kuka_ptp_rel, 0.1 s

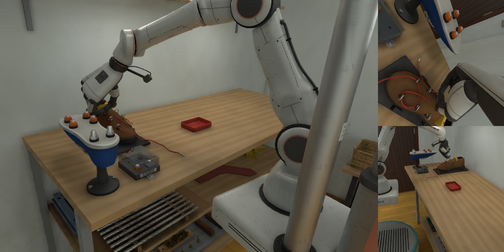R joints -25 22 90 12 44 -112, 682 315 115, 55 -17 -82, -10 96 -27, 0, tips 24 57 155, 26 75 158, 9 63 92, -14 60 81, -31 59 74. Torso joints 390. Base. Camera -253 597 445, 75 -55 -37, -58 -82 4

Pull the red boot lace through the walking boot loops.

PTP_REL {A1 0.51, A2 -0.85, A3 1.48, A4 2.80, A5 -1.70, A6 -0.97}
